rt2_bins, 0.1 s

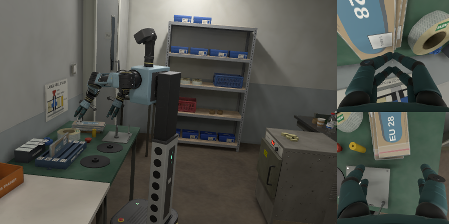R 389 -92 942, 29 27 -92, 40 -91 -14, 112, tips 19 -66 131, 19 66 131, -19 67 131, -19 -66 131. L 589 55 932, 32 43 -84, -46 85 26, 0, tips 18 6 131, 19 -6 131, -19 -7 131, -19 5 131. Base. Camera -783 1649 1533, 36 -90 -25, -92 -39 8

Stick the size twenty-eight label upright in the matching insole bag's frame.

0 128 128 128 128 128 128 0 128 128 128 128 128 128 128 128 128 128 128 128 129 126 127 126 127 128 255 128 129 128 128 128 128 128 127 128 128 128 128 128 128 128
